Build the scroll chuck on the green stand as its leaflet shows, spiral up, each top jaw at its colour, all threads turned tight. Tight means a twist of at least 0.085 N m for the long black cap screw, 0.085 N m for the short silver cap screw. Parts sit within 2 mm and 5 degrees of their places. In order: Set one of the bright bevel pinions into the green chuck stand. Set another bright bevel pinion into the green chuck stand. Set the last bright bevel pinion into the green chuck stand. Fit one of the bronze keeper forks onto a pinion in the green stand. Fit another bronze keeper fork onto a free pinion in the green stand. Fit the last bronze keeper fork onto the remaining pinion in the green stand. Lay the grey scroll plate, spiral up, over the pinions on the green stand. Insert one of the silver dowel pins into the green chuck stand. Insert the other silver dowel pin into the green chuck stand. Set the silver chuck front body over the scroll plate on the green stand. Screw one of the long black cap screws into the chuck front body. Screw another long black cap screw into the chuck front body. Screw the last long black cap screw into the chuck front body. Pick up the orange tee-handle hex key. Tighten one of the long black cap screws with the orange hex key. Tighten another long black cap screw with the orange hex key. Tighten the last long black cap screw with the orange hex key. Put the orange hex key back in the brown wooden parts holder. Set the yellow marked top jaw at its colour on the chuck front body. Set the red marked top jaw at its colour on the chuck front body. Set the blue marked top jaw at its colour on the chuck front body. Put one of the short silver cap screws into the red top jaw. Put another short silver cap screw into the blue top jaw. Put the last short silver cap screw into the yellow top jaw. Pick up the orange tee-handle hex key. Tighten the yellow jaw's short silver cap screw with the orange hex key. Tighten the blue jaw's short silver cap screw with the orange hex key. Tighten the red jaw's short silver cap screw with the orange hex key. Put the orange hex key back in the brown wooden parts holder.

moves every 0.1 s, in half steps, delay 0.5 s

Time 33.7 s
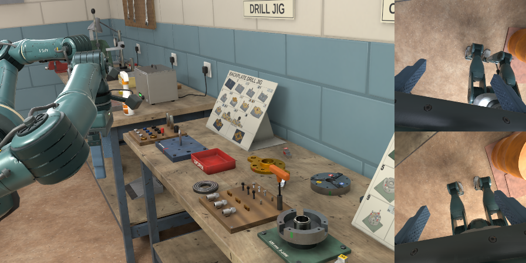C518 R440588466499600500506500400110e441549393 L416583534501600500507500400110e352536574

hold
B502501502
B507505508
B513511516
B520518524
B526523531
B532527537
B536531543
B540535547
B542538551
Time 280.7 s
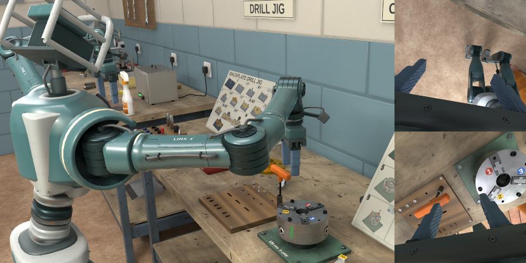C518 R553619505499600500499500400064e514576442 L415583613501600500554500416110e340536616

R530546398500554500500
R527558407500550500500e476502466
R523568425500540500500e480504475
R517570444499530498500
R510566466499518498500
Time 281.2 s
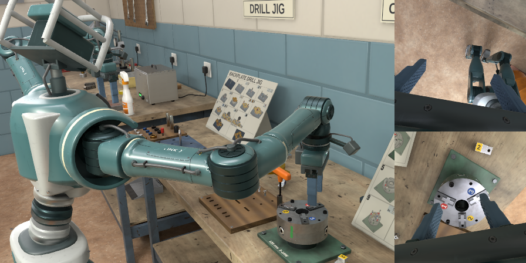C518 R561627476499600500448500415064e506579426 L415583613501600500554500416110e340536616

R506554484500510500500
R503540493
R500526500
hold
hold
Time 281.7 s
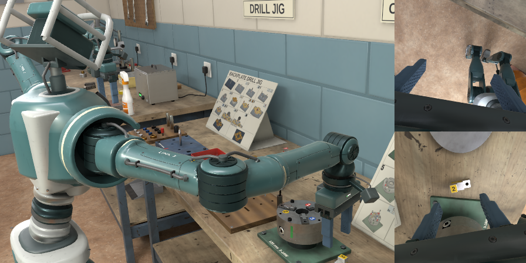C518 R566643458500600500423500436064e502581420 L415583613501600500554500416110e340536617

R500500500
hold
R500502500
R500508500
R500520500
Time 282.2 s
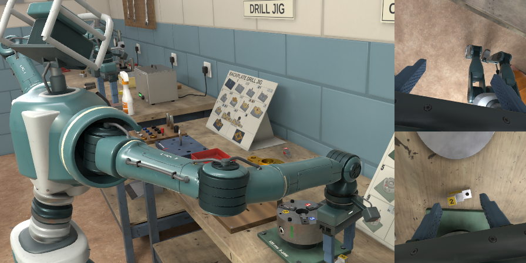C518 R566649457500600500422500437064e502583421 L415583613501600500554500416110e340536617

R501534502502502499500
R501540502
R503534500
R500522500
R500510500
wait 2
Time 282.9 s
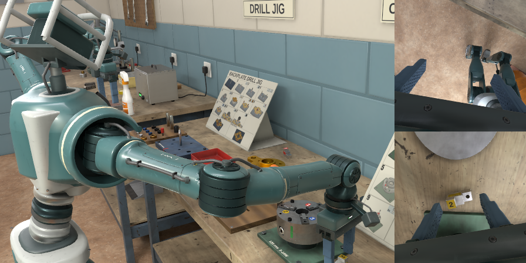C518 R566654457500600500421500438064e502585421 L415583613501600500554500416110e340536617

hold
R500500500500500500460
R500500500500500500460
R500500500500500500460
R500500500500500500460
R500500500500500500460
R500500500500500500490
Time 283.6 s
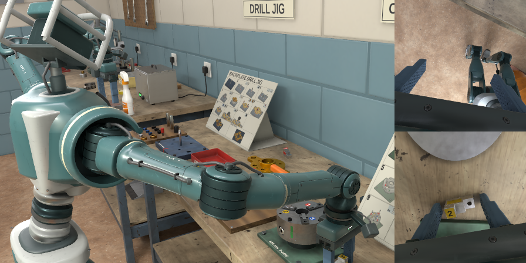C518 R566658457500600500421500438064e503585422 L415583613501600500554500416110e340536617

R500500500500500500490
R500500500500500500490
hold
hold
hold
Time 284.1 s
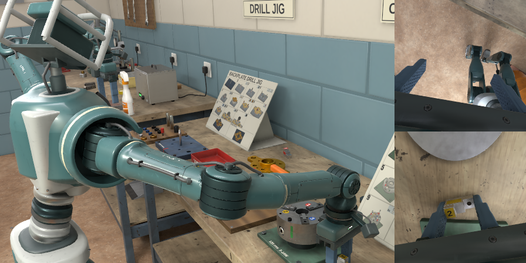C518 R566658457500600500421500438044e503585422 L415583613501600500554500416110e340536617

hold
R500488500
R500474500
R500448500
R497426502499504498500
R487406516500518500500
R477398536500538500500
R464404557500560503500
R455420571500578503500
R447448584500590503500
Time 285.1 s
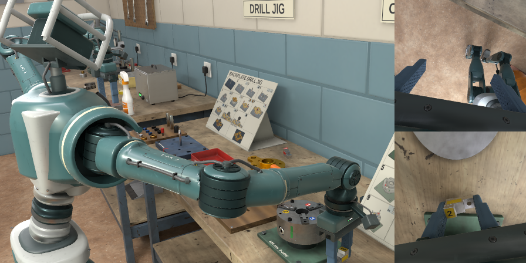C518 R566649457500600500421500439044e502583420 L415583613501600500554500416110e340536617

R443474592500598503500
R443488592501600502500e521494527
R445492585501594502500e520494528
R459506563501572502500e515498521
R474528540501546502500
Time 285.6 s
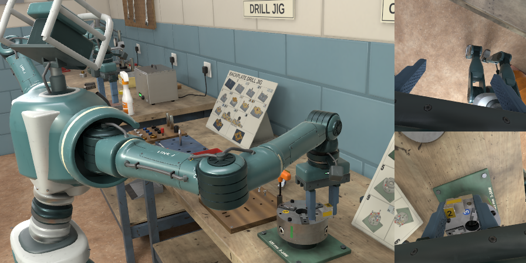C518 R557627472500600499400500490044e503579421 L415583613501600500554500416110e340536617

R489534520501524502500
R497528507
R500514500
hold
hold
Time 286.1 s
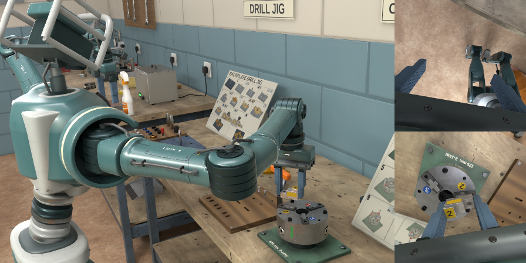C518 R545628491499600500417499556044e507579427 L415583613501600500554500416110e340536616

hold
hold
R500502500
R500506500499500498500
R500512500
R500514500
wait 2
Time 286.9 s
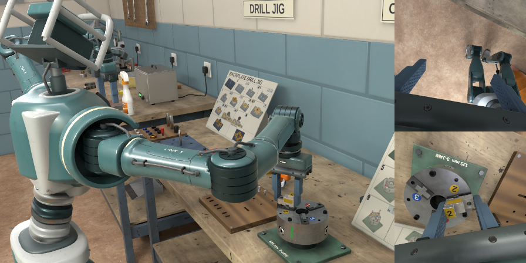C518 R545632492498600500420499560044e507580428 L415583613501600500554500416110e340536616

hold
R500506500501500502510
R500506500501500502508
hold
hold
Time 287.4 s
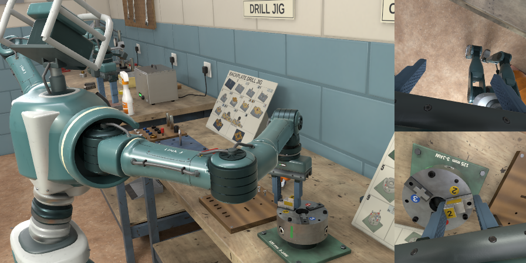C518 R545634492500600499420500560044e507581428 L415583613501600500554500416110e340536616

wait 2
R500488500
R500474500
R502452499
R509438491
R534440469499498498500
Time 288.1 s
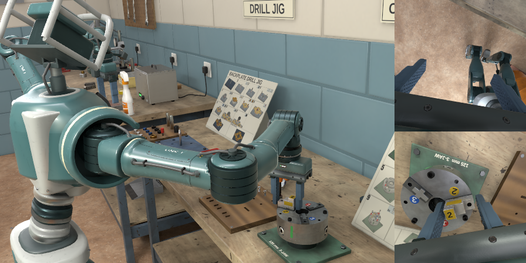C518 R545634492499600500420499560052e507581428 L415583613501600500554500416110e340536616

R560454446
R573468436500500500500
R570478440
R557484450
R543490460
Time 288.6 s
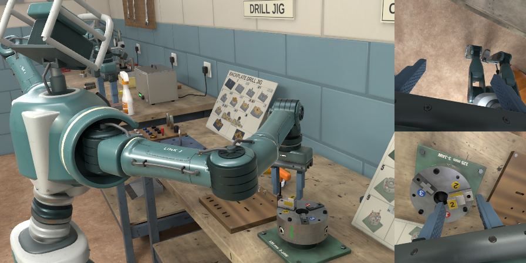C518 R546624491499600500420499559052e507578428 L415583613501600500554500416110e340536616

R530496474500500497500
R518502485
hold
hold
hold
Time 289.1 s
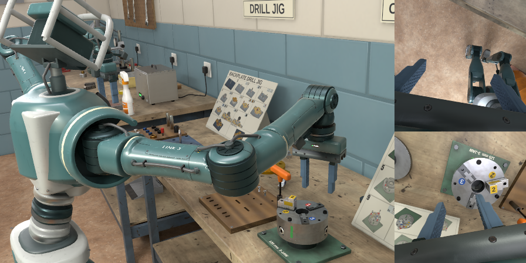C518 R563617476499600500419499559052e507577428 L415583613501600500554500416110e340536616

B501500503
R502500499 B504502511
B509504524
B514507537
B517509548
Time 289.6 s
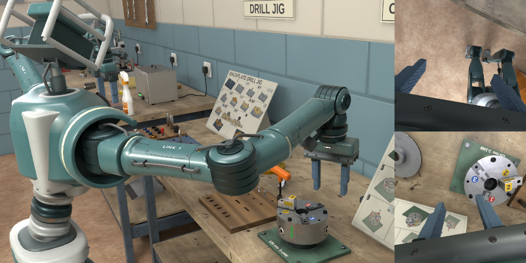C518 R566617473500600500419500559052e507577428 L415583613501600500554500416110e340536616

B521511558
R498500501 B524512566
B526513573
B527514578
B528515580
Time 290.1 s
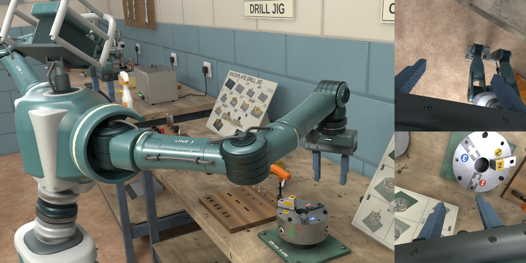C518 R572617494500600500414500551052e518577444 L408583618501600501562500422110e332536615

B528516581
B528515579
B526514575
B524513568
B521511560
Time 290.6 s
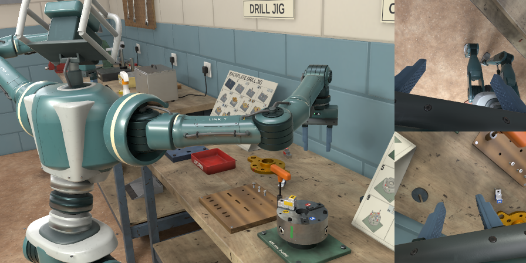C518 R576617554500600500404500527052e538577491 L386583630501600501580500441110e314536607

B518509551
B515507540
R502500499500500500500 B510505528
B505503515
hold
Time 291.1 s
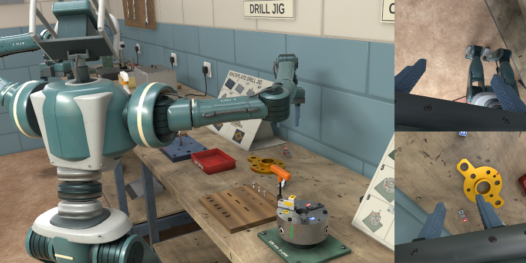C518 R566617611500600500400500501052e545577541 L362583636501600501593500463110e298536595

hold
hold
hold
hold
hold
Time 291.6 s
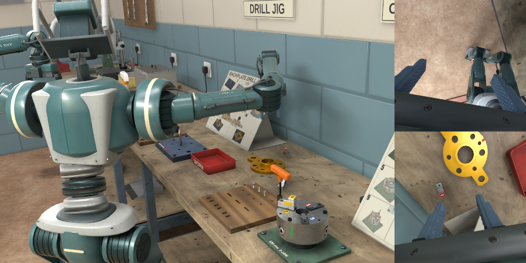C518 R558617630500600500400500492052e544577558 L353583636501600501596500472110e294536590

hold
R500490500500500500512
R501482502500496500500
R508486504500474500500
R516502508500450500500
R524530513500424500500
R530554515502404499500
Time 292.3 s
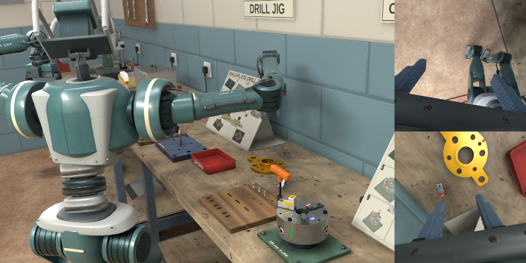C518 R559617630500600500400500492052e544576558 L353583636500600501596500472110e294536590

R533566516500394497500
R532566517500392497500
R532566517502392499500
R532564517502394499500
R530562515500404497500
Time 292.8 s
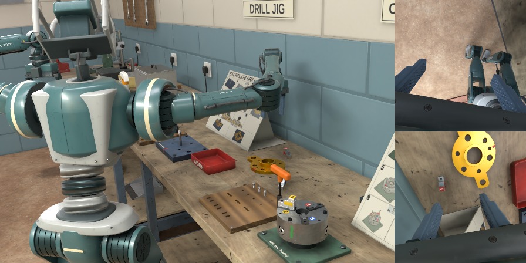C518 R562619632500600500412500453064e543577561 L353583636500600501596500472110e294536590

R525558514500416497500
R517554510500444500500
R509550506500470500500
R504538502
R502524499
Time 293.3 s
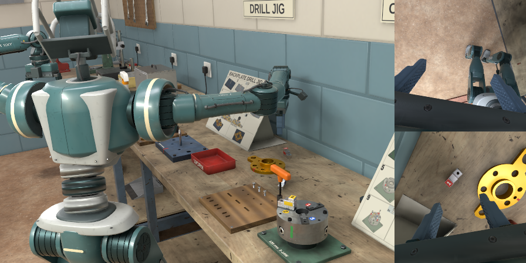C518 R571636636499600500487500401064e541583568 L353583636500600501596500472110e294536590

R500510500
hold
hold
hold
hold
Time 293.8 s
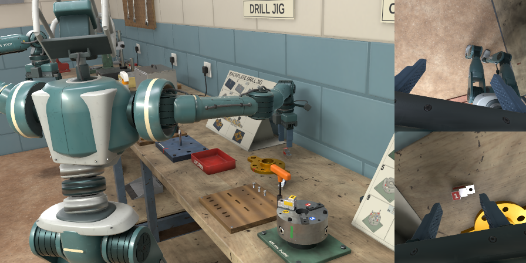C518 R574648637499600500522500403064e540587571 L353583636500600501596500472110e294536590

hold
R500498497
hold
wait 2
R503510498
R505522494
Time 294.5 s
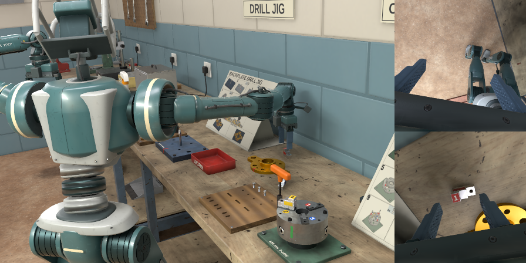C518 R574649637500600500522500402064e540587571 L353583636500600501596500472110e294536590

R505536494
R505544494500502500500
R503538498
R502526499
hold
R500504500
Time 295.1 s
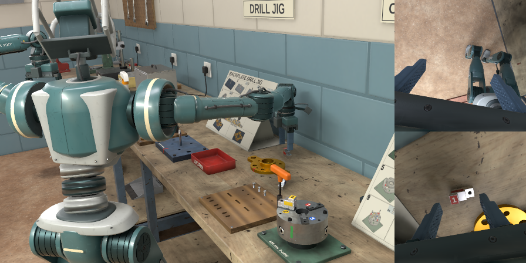C518 R575652636500600500522500402064e540588571 L353583636500600501596500472110e294536590

hold
hold
R500500500500500500460
R500500500500500500460
R500500500500500500460
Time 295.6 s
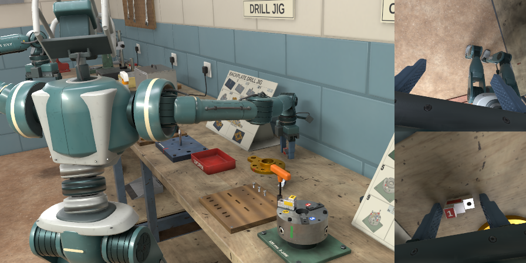C518 R575659636500600500521500402064e539590571 L353583636500600501596500472110e294536590

R500500500500500500460
R500500500500500500490
R500500500500500500490
R500500500500500500490
hold
hold
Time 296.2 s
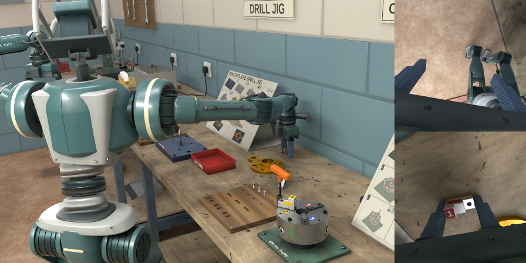C518 R575659636500600500521500402044e539590571 L353583636500600501596500472110e294536590

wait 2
R500488500
R499474498
R499452498
R496430501500504500500
R480412499500518500500
R456406497500536500500e514458468
R431414495500560500500e513464464
R411426495498578501500
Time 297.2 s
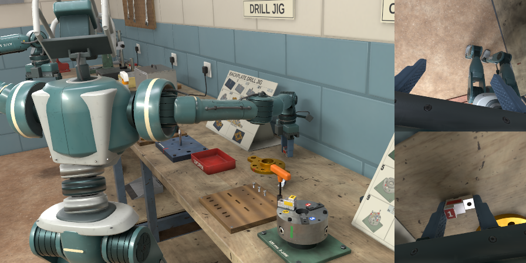C518 R575655636500600500521500402044e540589570 L353583636500600501596500472110e294536590

R401434494500584503500
R401436494500586503500
R409440496500580503500
R419446496500570503500
R432458497500556503500
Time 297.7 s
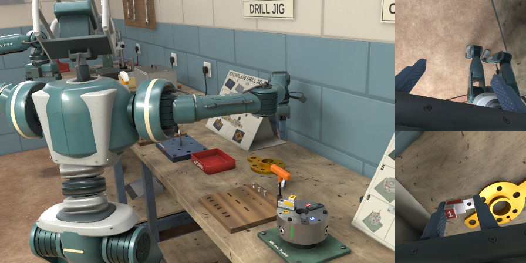C518 R565634635501600500489501401044e543580563 L353583636500600501596500472110e294536590

R447468498500546500500
R464480501500532500500
R478492501498520501500
R490498500
hold
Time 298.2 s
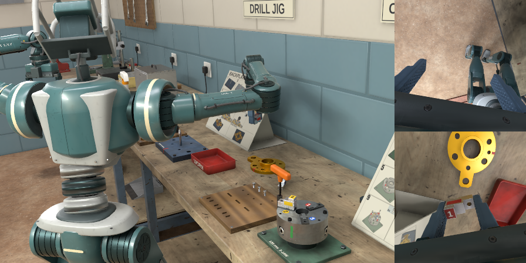C518 R542618634500600500428500430044e543577561 L353583636500600501596500472110e294536590

hold
hold
B500500498
B500500491
B500500482
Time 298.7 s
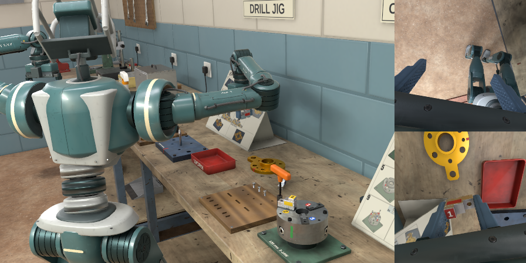C518 R535615634500600499416500446044e543576562 L353583636500600501596500472110e294536590

B499500471
B499499462
B499499453
B500499445
B499500437
B499500431
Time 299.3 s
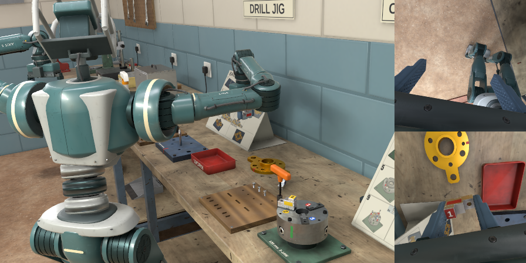C518 R537615630500600500414500449044e544577555 L356583638500600501595500469110e296536595

B499500426
B499499422
B499499418
B499499416
B499499415
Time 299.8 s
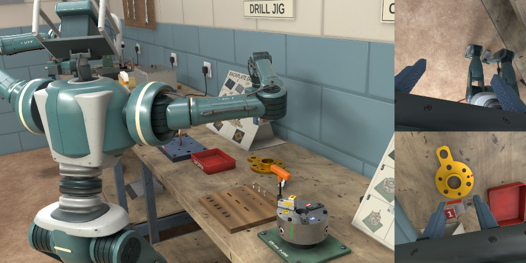C518 R551615603500600500406500467044e542577527 L375583646500600501587500451110e308536617

B499499415
B499500417
B499500420
B499500424
B499499429
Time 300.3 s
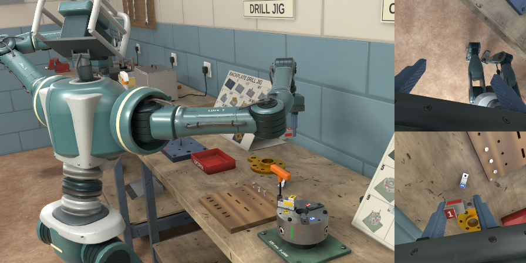C518 R560615559500600500400500495044e530577488 L404583651501600500569500428110e333536643

B499499434
B499499442
B500500450
B500500459
B500500467
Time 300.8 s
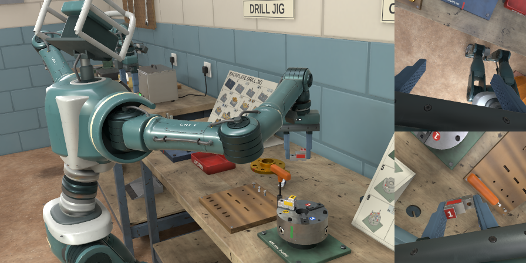C518 R557615515500600500403500524044e508577456 L434583648501600500546500411110e362536660

B499499477
B500500487
hold
hold
hold
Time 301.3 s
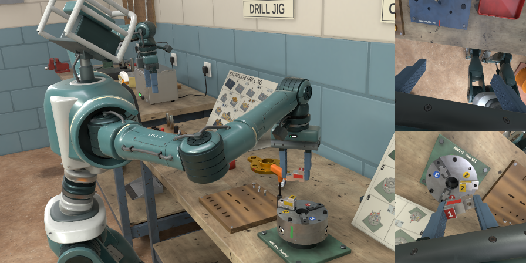C518 R548615487500600500409500542044e491577440 L452583641501600500528500404110e382536666

hold
hold
hold
R500488500
R500478500500504500500
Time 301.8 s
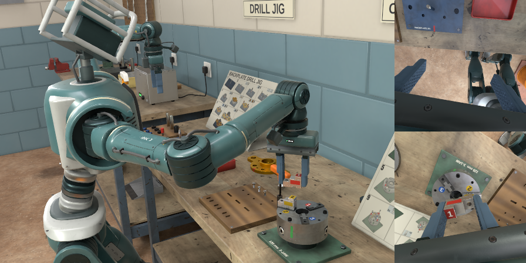C518 R546615483500600500411500545044e488577439 L455583640501600500525500403110e385536667

R505470504500524500500
R512474506500550500500
R520492511500580500500
R523512511500600500500
R525522512500610500500
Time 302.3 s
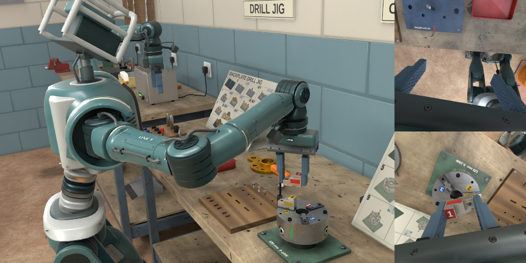C518 R546613483500600500411500546044e489576439 L455583640501600500525500403110e385536667

R526522513500614500500
R526522513499614498500
R526522513499614498500
R526524513500614500500e514500520
R525522512500612500500
